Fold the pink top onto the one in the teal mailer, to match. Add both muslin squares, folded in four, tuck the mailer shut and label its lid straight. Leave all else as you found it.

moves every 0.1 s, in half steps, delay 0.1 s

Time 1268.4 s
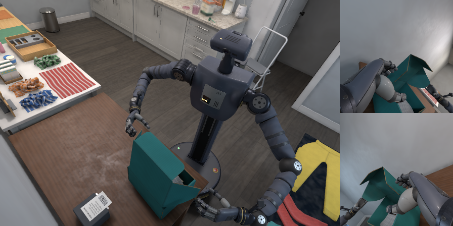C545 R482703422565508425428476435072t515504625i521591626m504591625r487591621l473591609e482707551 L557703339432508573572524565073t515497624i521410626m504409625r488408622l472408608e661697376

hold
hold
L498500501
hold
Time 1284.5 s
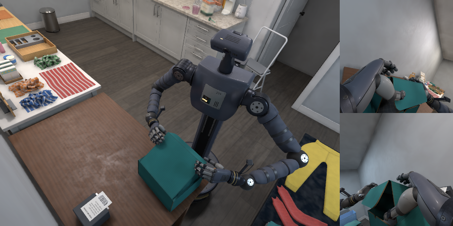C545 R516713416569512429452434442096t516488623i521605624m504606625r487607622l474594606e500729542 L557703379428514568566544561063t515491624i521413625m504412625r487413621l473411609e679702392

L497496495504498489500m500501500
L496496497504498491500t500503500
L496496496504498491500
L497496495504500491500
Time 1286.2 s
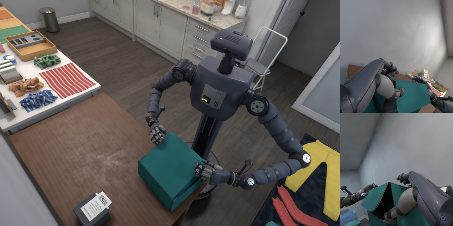C545 R516714416569512429452434442096t516488623i521605624m504606625r487607622l474592607e500729542 L556704377427519566566545560042t516482625i521425626m504425625r487425622l472420609e679701390

Rl501500500 L497512499480500523500t499490498i500504499m500502499r500501500l500501500e478556522
L496512497479500524500t499490498i500506499r500501500l500499500
Rl501500500 L496512497478500522500t499490498i500505499m500504499r500502500l500501500
Rl501500500 L496510497480500522500t498491499i500505500m500503500r500502500l500501500
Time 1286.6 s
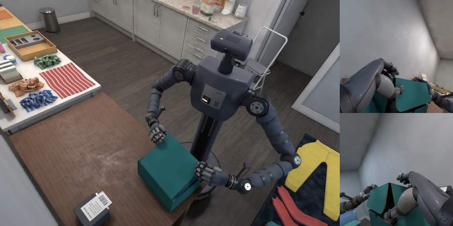C545 R516713416569512429452434442096t516488623i521605624m504606625r487607622l475592607e500729542 L556707377424516563556565552030t518474623i521430625m504427624r487426622l472418609e674711394

Rl500501499 L495508498483500520500t498491499i500504500m500504500l501500500
L495504498488500513500t498491498i500504499m500504500r500503499l500501500
L497502499t497494499i500504499m500504500r500502499l500501500
Lt497498500i500502500l500499500
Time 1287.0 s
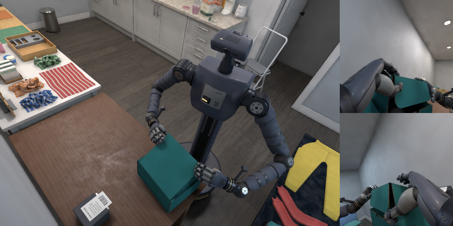C545 R516713416569512429452434442096t516488623i521605624m504606625r487607622l475593606e499729542 L555707376422514562549574545021t519468623i521434624m504430625r487426621l473420609e670716396

Rl500505499 Lt497500500i500500501m500502500l500499500
Rl498510497 L498502501t497501501m500502500r501500500
Rl498509497 Lt497502501l500499500
Rl498505498
Rl499502499 Lm500503500
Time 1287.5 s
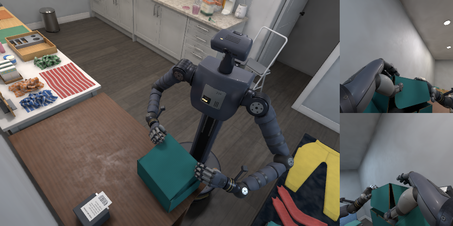C545 R516713416569512429452434442096t516488623i521605624m504606625r487607622l473602603e499729542 L555708376422514562550574546022t518470624i521434625m504431625r488426621l473419609e670716396

Lt497501500r499500500
Ll500499500
Lt498501500
Lt498501500
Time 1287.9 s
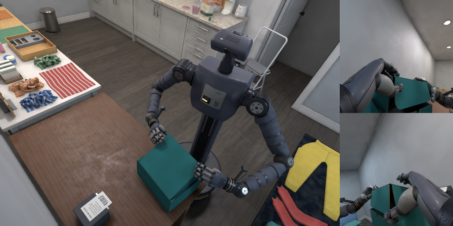C545 R516713416569512429452434442096t515488623i521605624m504606625r487607622l472604602e499729542 L555708376423514562550574546023t517472624i521434625m504432626r487426621l473417609e671716396

Ll500499500
hold
hold
Lt498501500l500499500
hold
hold
Ll500499500
hold
hold
Ll500499500
Li500499500
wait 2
Ll500499500
hold
L498502501499500503500
L498504501495500507500
L498506501490500512500
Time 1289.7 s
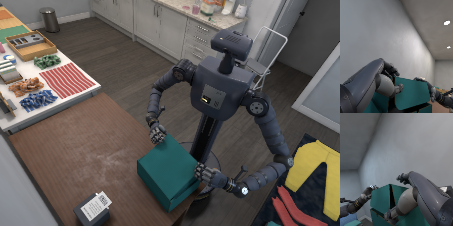C545 R516713416569512429452434442096t515488623i521605624m504606625r487607622l472604602e499729542 L555708376422513562549575545024t517472624i521433625m504433626r487426621l472413609e670717397

L497506499488498513500
L499506498490498512500t498502500i500498500m500498500
L497506499490500512500t497505500i500495500m500495500
L496508497489500510500
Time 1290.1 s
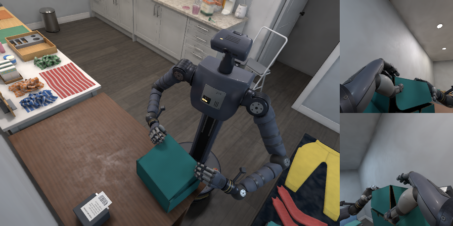C545 R516713416569512429452434442096t515488623i521605624m504606625r487607622l472604602e499729542 L555709376421511560541582539025t518472624i521432625m504432626r487426621l472413609e666721398

L496506497489500510500t497506501r500501500l500512500
L497504499491500509500t497505501
L497502499t496505501
Lt496504500
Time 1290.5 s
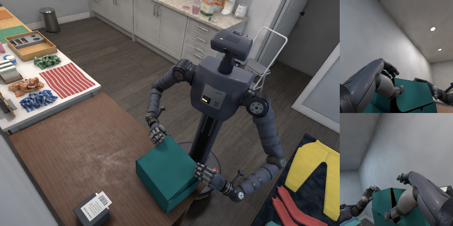C545 R516713416569512429452434442096t515488623i521605624m504606625r487607622l472604602e499729542 L555710376420510560536587534034t517477624i521428625m504428626r487427621l472423610e664722398

Ll500501500
L500500500t496502500
Lt496502500
Lt496501500
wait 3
Lt496500499
hold
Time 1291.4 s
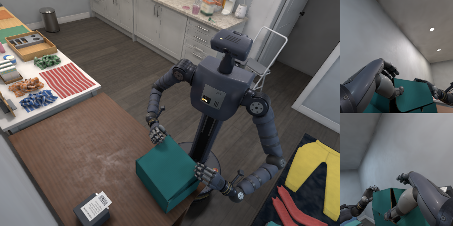C545 R516713416569512429452434442096t515488623i521605624m504606625r487607622l472604602e499729542 L555710376420510560536587533036t515480625i521428625m504428626r487427621l472425609e664722398

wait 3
Lt498500500
hold
hold
Lt499500501
hold
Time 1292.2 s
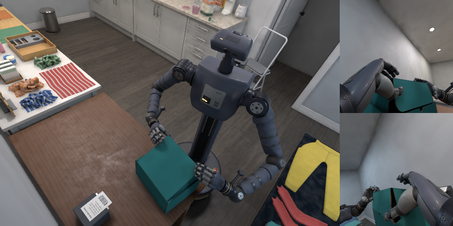C545 R516713416569512429452434442096t515488623i521605624m504606625r487607622l472604602e499729542 L555710376420510560536587533035t514479625i521428625m504428626r487427621l472425609e664722398

hold
Lt499500500
hold
hold
Lt499500500
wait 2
Lt499500499
hold
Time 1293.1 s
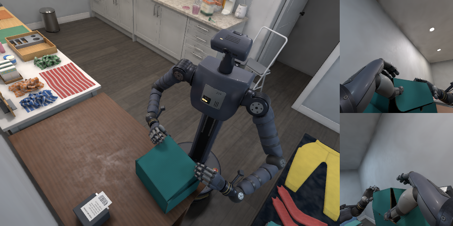C545 R516713416569512429452434442096t515488623i521605624m504606625r487607622l472604602e499729542 L555710376420510560536587533035t515478625i521428625m504428626r487427621l472425609e664722398

Lt500500499
hold
Lt499500500
hold
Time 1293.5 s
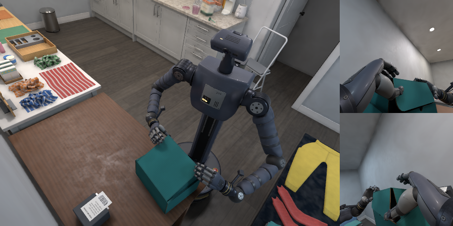C545 R516713416569512429452434442096t515488623i521605624m504606625r487607622l472604602e499729542 L555710376420510560536587533035t516478624i521428625m504428626r487427621l472425609e664722398

hold
Lt498500501
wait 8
Lt498501499
hold
R494492510 Lt497501499
R483480529
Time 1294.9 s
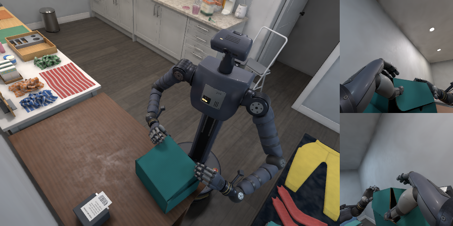C545 R515713417569512429452434442096t515488623i521605624m504606625r487607622l472604602e499728543 L555710376420510560536587533035t515478624i521428625m504428626r487427621l472425609e664722398

R474470524504500504500
R470468497515502512500
R467468474522502518500
R466468468523502520500 Lt499501501
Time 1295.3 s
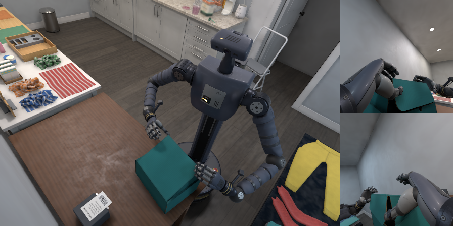C545 R509707418567524430457436436096t515488623i521605624m504606625r487607622l472604602e485717545 L555710376420510560536587533035t514478624i521428625m504428626r487427621l472425609e664722398

R467468470522504518500
R470468472522504518500
R474474475520502517500
R478480480515502512500
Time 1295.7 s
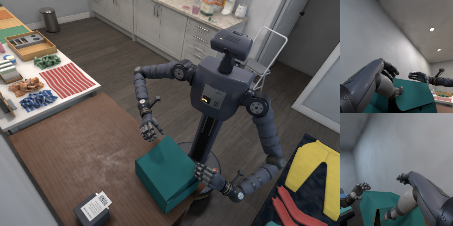C545 R503702412562542434463442428096t515488623i521605624m504606625r487607622l472604602e469700540 L555710376420510560536587533035t515479625i521428625m504428626r487427621l472425609e664722398

R481484485512502510500
R487486488509502509500
R487486488509502509500
R487486488509502509500
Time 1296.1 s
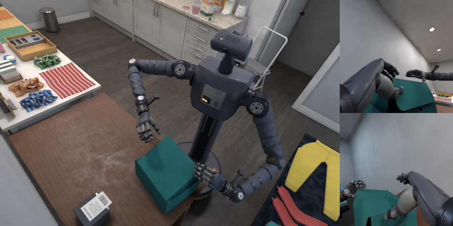C545 R499698409557553438466446423096t515488623i521605624m504606625r487607622l472604602e458680534 L555710376420510560536587533035t515479625i521428625m504428626r487427621l472425609e664722398

R487488487508500507500 Lt498500500
R487488488508500507500
R487488488508502507500
R487488488508502507500
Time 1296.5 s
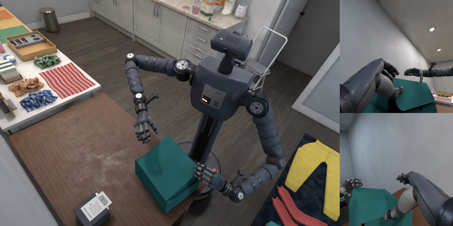C545 R497696407554559440468449420096t515488623i521605624m504606625r487607622l472604602e456672531 L555710376420510560536587533035t515479625i521428625m504428626r487427621l472425609e664722398

R489490488510502506500 Lt498500499
R493494463514502511500e486450451 Le500500500
R498502434520502517500e484440410 Lt499500499
R504506415524502521500 Lt499500500
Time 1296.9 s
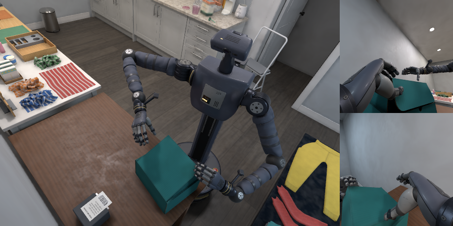C545 R494695399548570447471455415096t515488623i521605624m504606625r487607622l472604602e453659519 L555709376420510560536587533035t514479624i521428625m504428626r487427621l472425609e664722398

R505506412524504521500
R506506414523504520500
R504504415523504520500 L500500500
R504504415524504521500
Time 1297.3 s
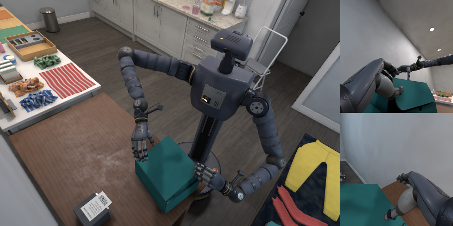C545 R495697383537583458474466410096t515488623i521605624m504606625r487607622l472604602e453645499 L555710376420510560536587534035t515478624i521428625m504428626r487427621l472425609e664722398

R506506414524504521500e569410380
R505506412523504520500e580428383
R505506412523504520500e577456391
R512516418521504519500e557500404
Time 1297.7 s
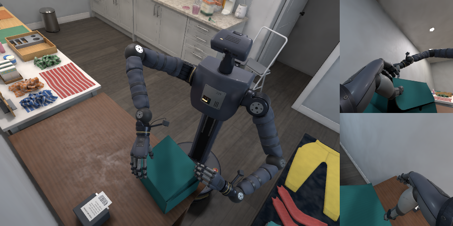C545 R495699364522594474476479405096t515488623i521605624m504606625r487607622l472604602e467626473 L555710376420510560536587533035t515478624i521428625m504428626r487427621l472425609e664723398

R521532427520502517500e537542414
R523542430522502516500e533564418
R525544429519504515500e539572418
R526542427517504516500e551574418
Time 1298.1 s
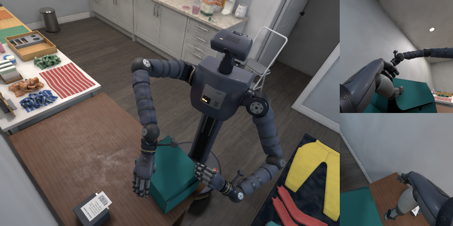C545 R498706349509599489476492403096t515488623i521605624m504606625r487607622l472604602e478632453 L555710376420510560536587533035t515478624i521428625m504428626r487427621l472425609e664722398

R523540430517502516500e561578420
R515528454513502512500e547556447 Lt499501501
R505514484e520522481
hold
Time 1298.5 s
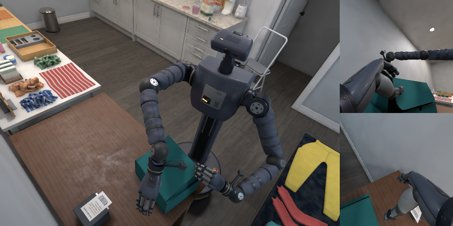C545 R502713337500600500475500403096t515488623i521605624m504606625r487607622l472604602e489648437 L555710376420510560536587534035t516478625i521428625m504428626r487427621l472425609e664722398

Lt498501500
hold
hold
R501500497
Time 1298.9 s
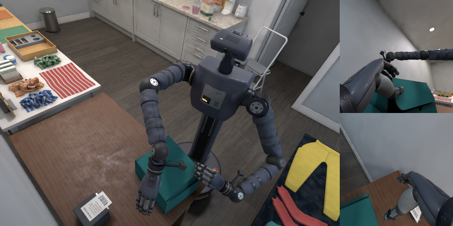C545 R502713337500600500475500403096t515488623i521605624m504606625r487607622l472604602e489647438 L555710376420510560536587533036t515479625i521428625m504428626r487427621l472425609e664722398

Lt498500499
hold
hold
hold
hold
Lt498499500
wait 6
